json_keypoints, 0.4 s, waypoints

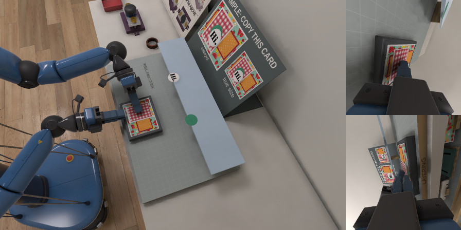R 511 -2 922, 98 0 -22, -22 0 -98, 8. L 576 4 917, 8 -85 -53, 5 -53 85, 0. Base. Camera 562 -385 1630, 17 41 -90, 95 -32 3
{"right": {"points": [393.6, -2.2, 947.9, 513.8, -2.0, 935.4, 507.7, -2.0, 908.0]}, "left": {"points": [567.0, 105.8, 980.6, 576.9, -1.0, 925.8, 576.0, 9.5, 908.8]}, "base": [0.0, 0.0, 0.000]}

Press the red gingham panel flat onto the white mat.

{"right": {"points": [394.3, -2.2, 947.4, 514.5, -2.0, 935.3, 508.2, -2.0, 907.0]}, "left": {"points": [566.7, 105.2, 975.6, 576.3, -1.5, 920.6, 575.3, 9.0, 903.6]}, "base": [0.3, -0.1, 0.000]}
